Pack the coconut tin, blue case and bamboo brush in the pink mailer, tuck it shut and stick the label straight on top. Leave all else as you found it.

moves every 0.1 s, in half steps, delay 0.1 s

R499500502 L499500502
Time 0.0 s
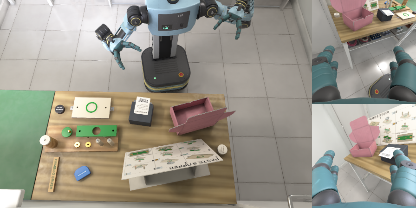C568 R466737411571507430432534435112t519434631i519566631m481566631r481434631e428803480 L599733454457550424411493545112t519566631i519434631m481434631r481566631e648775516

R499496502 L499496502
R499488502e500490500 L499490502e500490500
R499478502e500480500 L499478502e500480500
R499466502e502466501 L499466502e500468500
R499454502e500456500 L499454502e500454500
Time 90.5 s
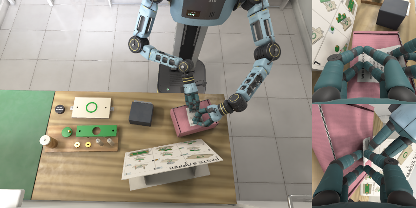C568 R551759349521553418513415449000t519492631i519506631m481507631r481493631e477741437 L554760331424561478473500596000t519506631i519492630m481492630r481506630e638717407

hold
Lm500502500
hold
hold
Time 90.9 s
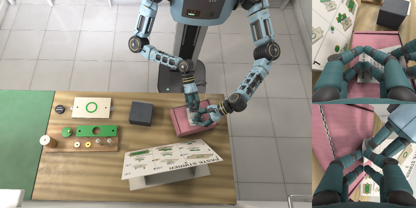C568 R551759349521553418513415449000t519492631i519506631m481506631r481493632e477741437 L554760331424561478472500596000t519506631i519492630m481493630r481506630e638717407

Ri500498499m500498499r500502499
R500498500t500499500i500500499m500500499r500499500 Lt500498499
Rt500498500i500502500m500502500r500498500
R499498502t500495500i500504500m500504500r500496500
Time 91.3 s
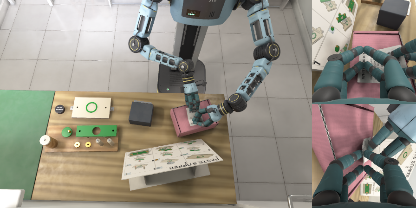C568 R551759349521553418513415449000t519491631i519506631m481507631r481492632e477741437 L554760331424561478472500596000t519505631i519492630m481493630r481506630e638717407

R499498504t500491500i500510500m500510500r500490500
Rt500490500i500509500r500490499
R498498506t500492500r500491499
R497498508
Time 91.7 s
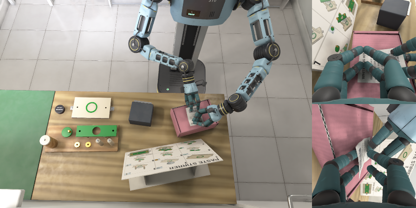C568 R551759349522553418513415449017t519481631i519515631m481515631r481482632e477741437 L554760331424561478472500596000t519505630i519492630m481493630r481506630e638717407

R497498509m500501500r500498499
R497498509t500502499i500496499m500496499r500505498 Li500504499
R496498511t500504499i500496499r500506498
Rr500506499
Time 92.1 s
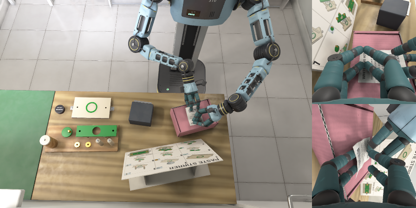C568 R551759350522552418513415449019t518480631i519515631m481515631r481481631e477741438 L554760332424561478472500596000t519505630i519492631m481494630r481507630e638717407

R498500512
hold
R499498510t500502500i500499500m500499500r500503499
Re495494496
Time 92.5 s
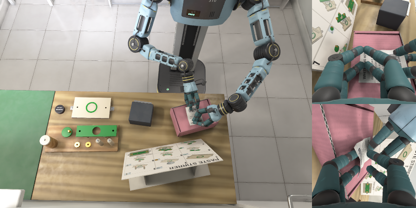C568 R551759351522552418513415449015t518482631i519513630m481513630r481484631e476742438 L554760332424561478472500596000t519505630i519492631m481494630r481507631e638717407

Ri500499500m500499500
Ri500504501m500504501r500499500
hold
Ri500504501
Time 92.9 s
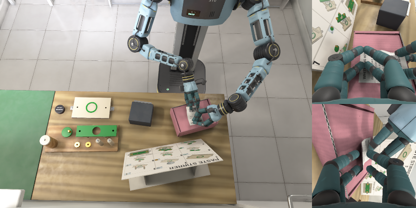C568 R551759351522552418513415449014t518484631i519513630m481514631r481484631e476741438 L554760332424561478472500596000t519505630i519492631m481494630r481507631e637717407

hold
R497500503
R497502503
hold
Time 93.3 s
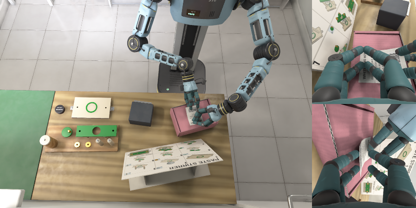C568 R551759352522553418513415449016t518484631i519516631m481516631r481483631e475741438 L554760332424561478472500596000t519505630i519492631m481494630r481507631e637717407

R499500504
R499500502
hold
hold
Li500503499
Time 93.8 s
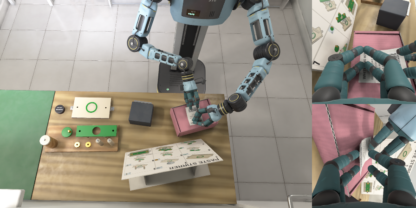C568 R550759352522553418513415449016t518484631i519516631m481516631r481483631e475741438 L554760332424561478472500596000t519505630i519492631m481494630r481507631e637717407

hold
R501500498
hold
R503500499
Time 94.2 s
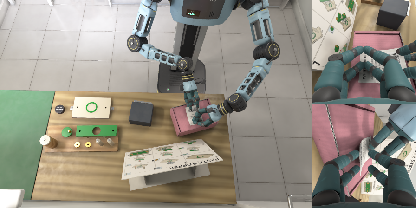C568 R550759352522553418513415449016t518484631i519516631m481516631r481483631e475741438 L554760332424561478472500596000t519505630i519492631m481494630r481507631e637717407

hold
hold
hold
R497500509 Lt500497499i500505498m500502499r500495498
R493500521
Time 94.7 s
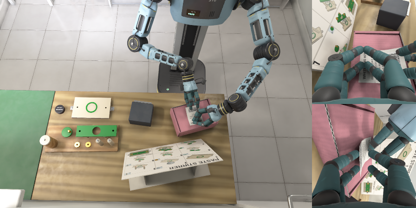C568 R551759352521553418513415449016t518484631i519516631m481516631r481483631e475741438 L554760332424561478472500596000t519505630i519492631m481494630r481507631e637717407

R488500536
R484498549501498498500
R472496552504492493500
R460494550509484486500 L501506503
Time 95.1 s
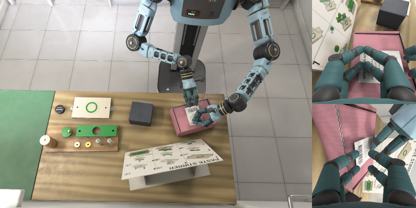C568 R549759356522552418513415449016t518484631i519516631m481516631r481483631e473742441 L554760332424561478472500596000t519505631i519492631m481494629r481507630e637717407

R453492535513476479500 L501498504
R449492519514470475500 L499490508
R448490506516466471500 L494484523
R449488502516466471500 L489482539e530490506
